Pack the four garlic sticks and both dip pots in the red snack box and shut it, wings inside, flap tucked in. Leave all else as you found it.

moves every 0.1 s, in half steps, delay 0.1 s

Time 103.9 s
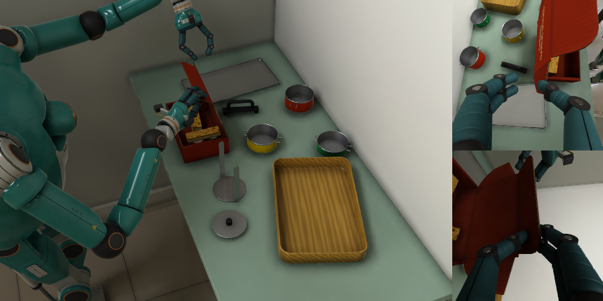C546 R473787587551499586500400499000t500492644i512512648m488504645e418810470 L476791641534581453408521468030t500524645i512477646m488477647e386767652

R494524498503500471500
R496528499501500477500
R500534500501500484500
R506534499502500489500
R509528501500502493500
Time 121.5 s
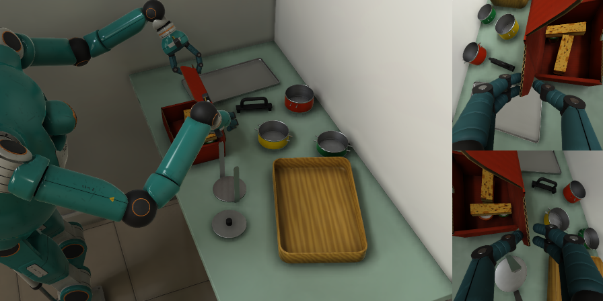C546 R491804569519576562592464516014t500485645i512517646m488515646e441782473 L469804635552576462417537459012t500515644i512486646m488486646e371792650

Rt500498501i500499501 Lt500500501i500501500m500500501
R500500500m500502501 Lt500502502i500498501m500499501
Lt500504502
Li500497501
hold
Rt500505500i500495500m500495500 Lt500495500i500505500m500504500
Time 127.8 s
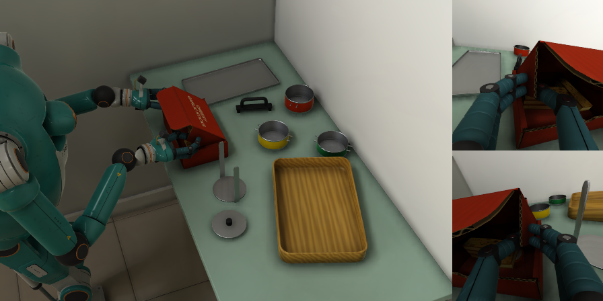C546 R468820573584516553551513415001t500490646i512509647m488509646e390826475 L453819618598516508510487401000t500508646i512493647m488492646e322827613

R498502499t500492500i500508500m500508500
R499502497t500484500i500517500m500518500
R498502496t500481500i500524499m500525499
R491500492i500516500m500523499
R477494485i500507500m500508500
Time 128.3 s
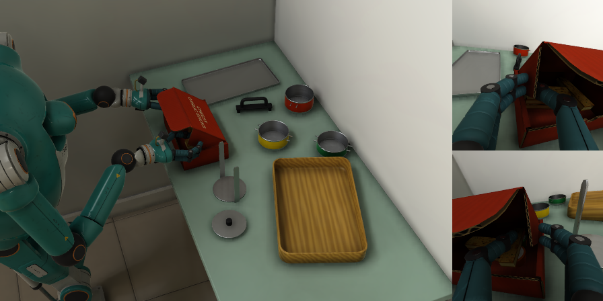C546 R467820572583516553551513415040t500472646i512529646m488530646e388826476 L453819617598516508510487401000t500509646i512494647m488492646e322827613

R467492474497496501500i500500501m500498501 Li500505498
R464488467493490500500i500498500m500494501
R473486465487484501500e528484432
R492486468482478502500e564466425
R506486473479472503500
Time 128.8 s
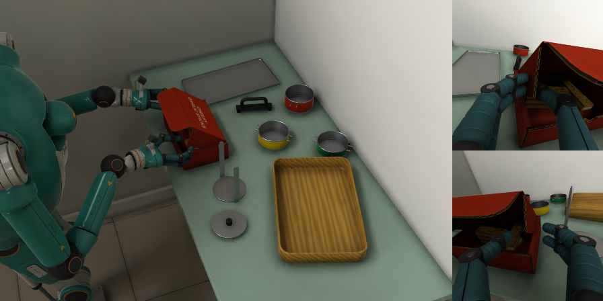C546 R459817565578520559558508419047t500468646i512531647m488532647e387826465 L453819617598516508510487401000t500509646i512494647m488492646e322827613

R510486473478472505500
R509486475478472505500
R511484476476472503500
R510482478476470503500e584410443
R510480481478470505500e582400449
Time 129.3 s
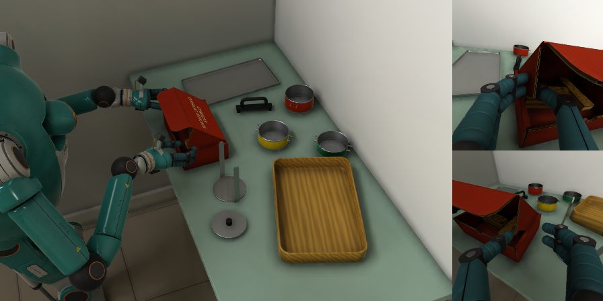C546 R461814558561536571577494437046t500468646i512531647m488531647e409810446 L453819617598516508510487401000t500509646i512494647m488492646e322827613

R513472484479472506500e578392463
R513460492478474507500
R517442504477474509500 L500500500
R518426517476476511500
R518414527477476513500
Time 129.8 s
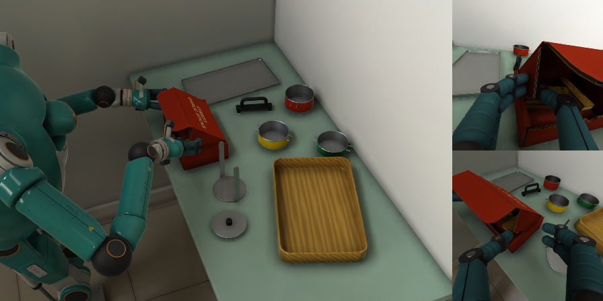C546 R465804556540555574591487460046t500468646i512531647m488531647e430781438 L453819617598516508510487401000t500509646i512494647m488492646e322827613

R515414532476476515500
R510426540475476512500
R497444551476474508500e541432575
R485468567477472506500e535452588
R475490577477472502500e530470599
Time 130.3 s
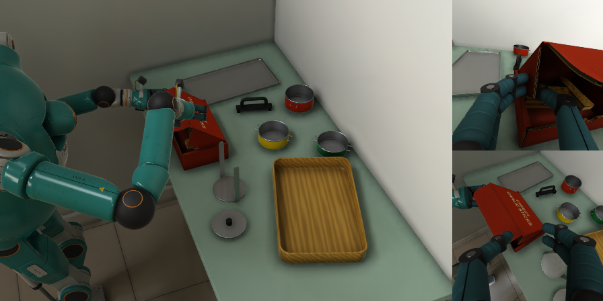C546 R467787564521572566598489481046t500468646i512531647m488531647e444756452 L453819617598516508510487401000t500509646i512494647m488492646e322827613

R468510584478470500500e523484606
R466518588479470498500
R464518591479472498500 Lt500487493m500508497
R462520590478472497500
R462520590479472496500
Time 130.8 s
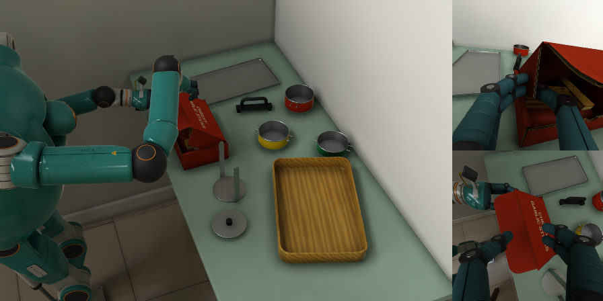C546 R458789589503585552598488514046t500468646i512531647m488531647e449750482 L453819617598516508510487401000t500509646i512494647m488492646e322827613

R463520588481472497500
R470526571485476497500
R483540544489486498500
R494546520497494498500
R501542506501498496500
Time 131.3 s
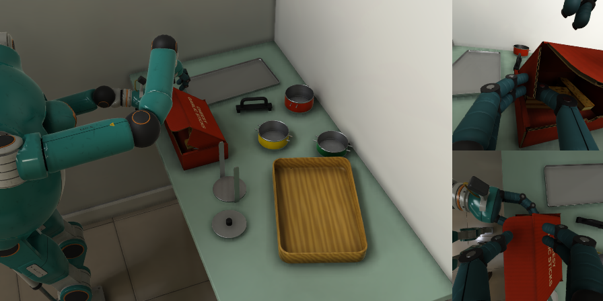C546 R450797607497592539593489535046t500468646i512531647m488531647e444749509 L453819617598516508510487401000t500509646i512494647m488492646e322827613

R504534501502500494500
R506524502503502495500e501506496
R506516502
R504508501501500498500t500501500
hold
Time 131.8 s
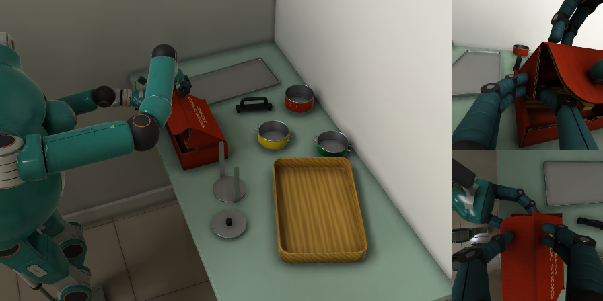C546 R451804607500592540593485535047t500467646i512531647m488531647e443752510 L453819617598516508510487401000t500509646i512494647m488492646e322827613

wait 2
Rt500502500 Lt500493497i500502499m500504499
L499500502t500501500i500501500m500501500
Lt500502500i500499500m500499500
L497500501t500502500i500497500m500497500
L497500501t500503499i500495500m500496500
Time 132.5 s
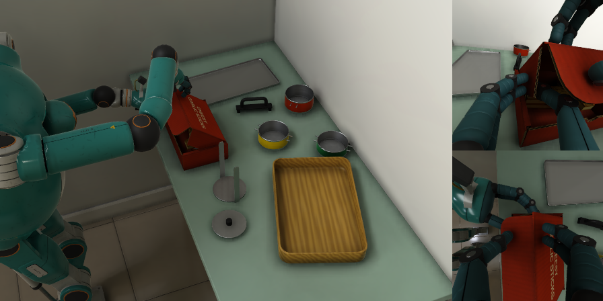C546 R451804607500592540593485535046t500468646i512531647m488531647e443753510 L453819617598516508510487401003t500511646i512493647m488491647e322827613

Rt500502499 L496500502t500507499i500490500m500492500
L496498502t500509499i500490500m500492500
L493498503t500506500i500492500
L478496500
L463494497
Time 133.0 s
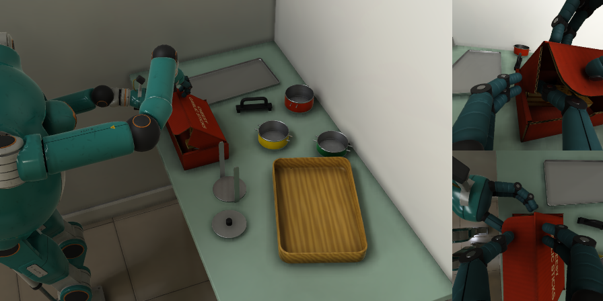C546 R452804607500592540593485535045t500469645i512531647m488531647e443753510 L451819618598516508510487401021t500520645i512482647m488482647e321826613

Rt500499501 L448496499498496503500m500499500
L442496505496492507500
L443502513492484512500
Rt500499500 L450508522489476517500e474502449
Rt500499500 L454512527488474518500e486504448
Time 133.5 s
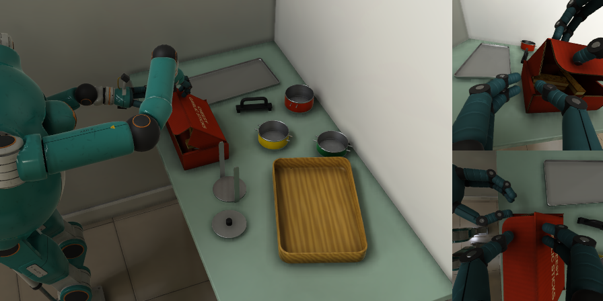C546 R451804607500592540593485535045t500469646i512531647m488531647e443753510 L437819620596523515520484403023t500520646i512481647m488481647e310825608

L457512529487474520500e496506447
Rt500499500 L459512530487472520500e504506450
L466506530487474520500
L492506533486482522500
L526500537483494522500
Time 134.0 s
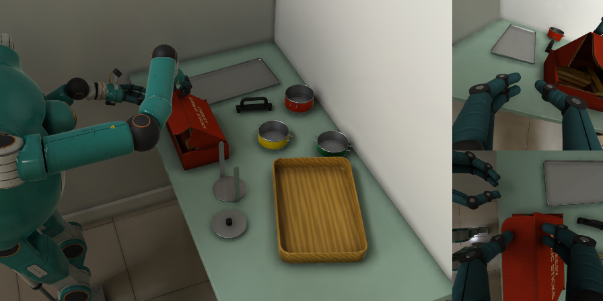C546 R451804607500592540593485535046t500468645i512531647m488531647e443752510 L426822628584544532545478413023t500520646i512481647m488481647e309827595

L563492535483506522500
L588486534484514521500e630496590
L599482535484518521500e635480594
L599482535484518521500e631466584
L601482533484518521500e627452572
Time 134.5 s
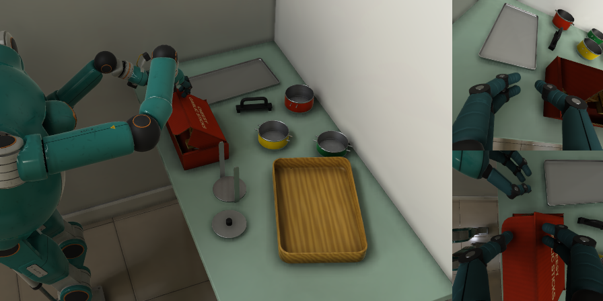C546 R451804607500592540593485535047t500467645i512531647m488531647e443753510 L447820637576563516541473413023t500520646i512481647m488481647e338827614

L601482533482520519500
Rt500501500 L598482526482522519500
L589488513482522519500
L578494491483522518500
L566500472483524518500
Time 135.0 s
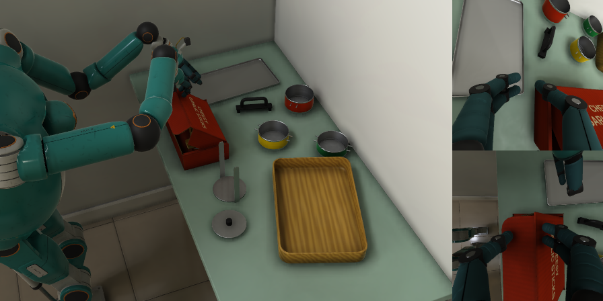C546 R451804607500592540593485535046t500468645i512531647m488531647e443753510 L472817641563577490528465410023t500520646i512481647m488481647e370811629

L553506453485526516500
L544508440485526516500
Rt500500501 L540512433485526516500
L541510431485528516500
L540512433485528516500
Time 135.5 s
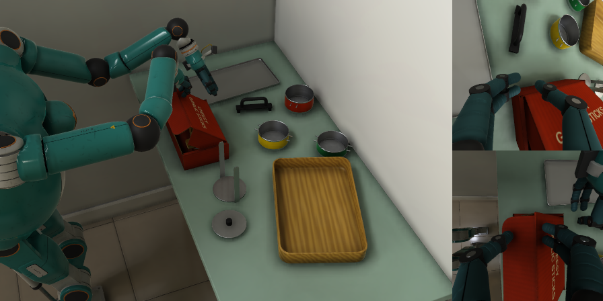C546 R451804607500592540593485535046t500468646i512531647m488531647e443753510 L485819625545582465512456411023t500520646i512481647m488481647e389796628

L536514438486524514500
L521522457490516508500
L506526480495508504500
Rt500500499 L499520494
L498506499
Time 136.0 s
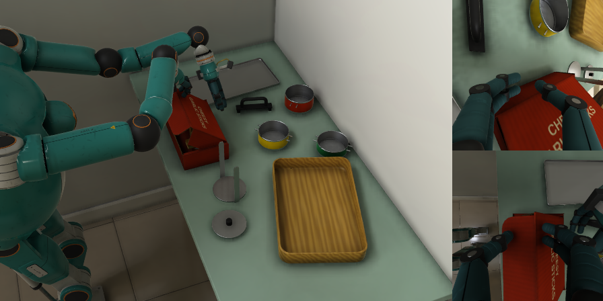C546 R451804607500592540593485535046t500468646i512531647m488531647e443753510 L491824613530582451501448414023t500520646i512481647m488481647e401783622

Rt500500499
hold
L498502499
L491504496
L483506493
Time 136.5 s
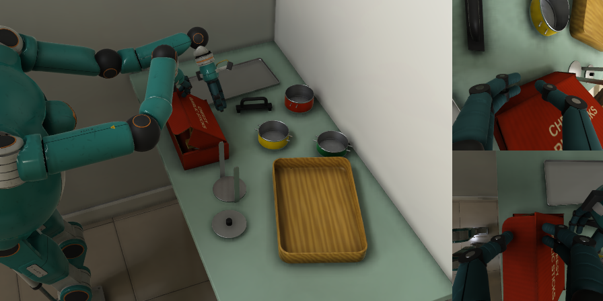C546 R451804607500592540593485535046t500468645i512531647m488531647e443753510 L490824613530582451502448414023t500520646i512481647m488481647e401783622

R500500500503502492500 L481508492
R500502500505502482500 L481508492
R502504501508504474500 L489504495
R503504499509504472500t500501501
R509508501508502481500
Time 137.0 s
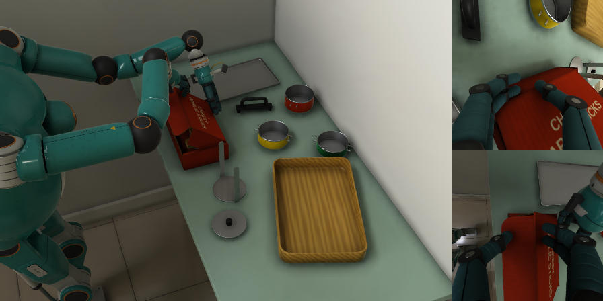C546 R452804607513589544590471532047t500467645i512531647m488531647e444752507 L487825611530582451502448414023t500520646i512481647m488481647e397790622

R514516504504502491500
R520522506499502504500
R522524507496500514500
R519522508495500516500t500503499
R516518505496500514500
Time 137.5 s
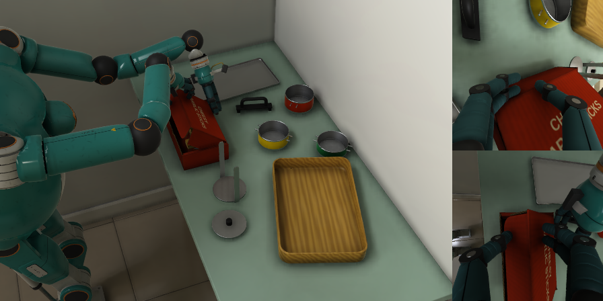C546 R456809609513589544591471531047t500467646i512531647m488531647e444754508 L487825611530582451501448414023t500520646i512481647m488481647e397790622

R509510504496500509500
hold
hold
hold
R503514499
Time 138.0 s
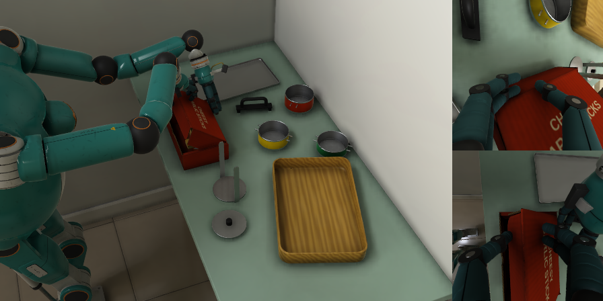C546 R457810609508590542592477531046t500468645i512531647m488531647e442756510 L487825611530582451501448414023t500520646i512481647m488481647e397790622

R503524499500502500500
R498530499503502492500 Lm500501500
R495532497506502480500t500503500
R492532494508500474500e506508480
R493530496508500474500t500504500e505508484
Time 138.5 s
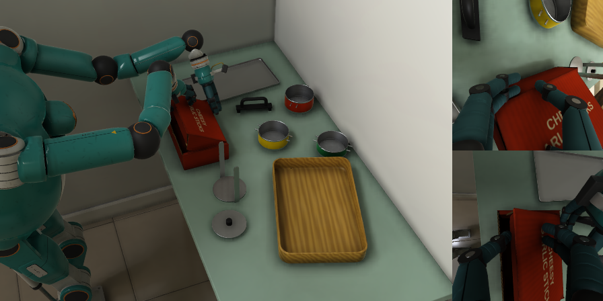C546 R455816609516588545590468530047t500467645i512531647m488531647e443758509 L487825611530582451501448414023t500520646i512481647m488481647e397790622

R495524497507500478500m500499500e502510489
R497518498505500484500
R500510500
Rt500504500
hold
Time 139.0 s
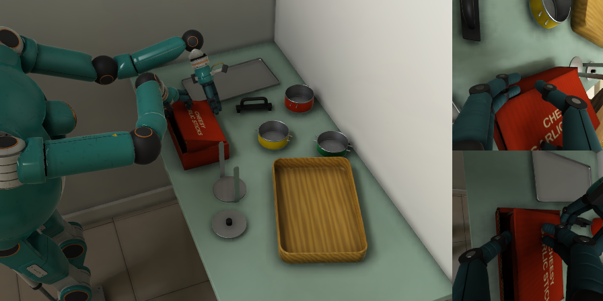C546 R454820608528583549584455529047t500467646i512531647m488532647e443760506 L487825611530582451501448414023t500520646i512481647m488481647e397790622

hold
R503502499496500514500t500495500i500509500m500508500
R500502500491500528500t500486500i500515500m500517500 Lm500502499
R496504499490498529500t500484499m500518499 L498502499
R491504499491498528500t500487499m500512499
R488504497491500528500m500502500
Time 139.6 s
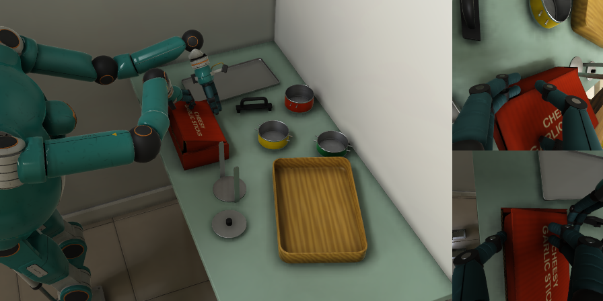C546 R453820608515588545590469531071t500456646i512543647m488545647e443760507 L487825611530582451501448414022t500520646i512481647m488481646e397790622

R486508496491500528500t500499500 Lm500499500
R486516496492500523500t500503500m500495501
R486518496494500520500m500493501
R488516497495500516500
R489514498496500514500m500494501
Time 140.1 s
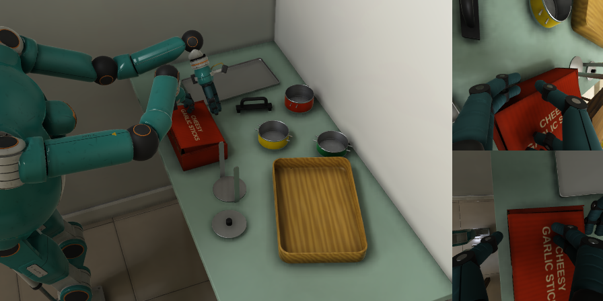C546 R450822607496592538594490532079t500452645i512546647m488549646e441762511 L486826611530582451502448414023t500520646i512481647m488481646e397790622

R493512500
R498512499m500496500
hold
hold
hold
hold
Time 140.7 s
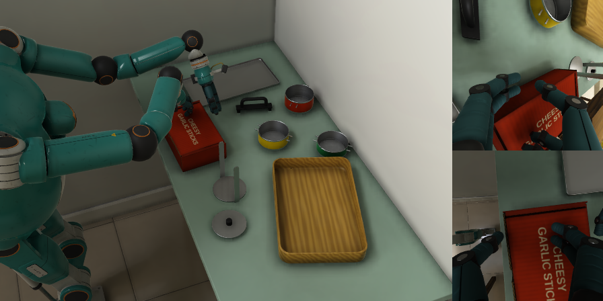C546 R449824607492592537595495532076t500452645i512546647m488545646e440763512 L486825611530582451502448414023t500520646i512481647m488481646e397790622

R498490499t500508500i500491500m500490500e503488502 L503484502503500499500t500507500i500493500m500493500
R499472497t500512500i500488500m500487500 L507470507508500498500
R510448492500498500500t500512500i500488500m500488500 L507464512517498497500
R524442482502496497500t500512500i500488500m500488500 L501470513525496495500
R548462464506494492500t500511500i500488500m500488500 L497480515530496494500
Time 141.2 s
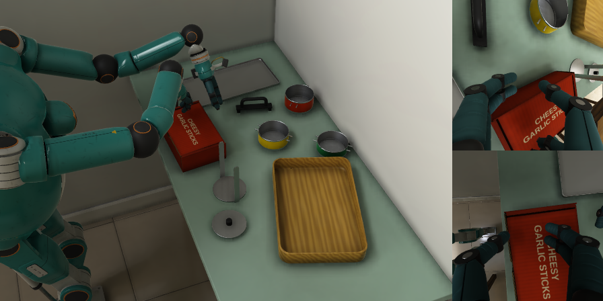C546 R451817605492593537594495533053t500464645i512534647m488533646e442760511 L487820613532585459502456410035t500527646i512475647m488475646e398789622

R569486450508492488500t500505500i500497500m500500501 L497486515532496492500
R581498443508490488500t500504499i500497499m500497499 L497492515532496492500
R583502440509490487500t500503500i500497500m500497500 L497492515530494494500
R583502440510490485500t500504500i500495500m500495500e513500441 L496492517530494494500
R582502441509490487500t500499500i500501500m500501500 L496494514529496493500
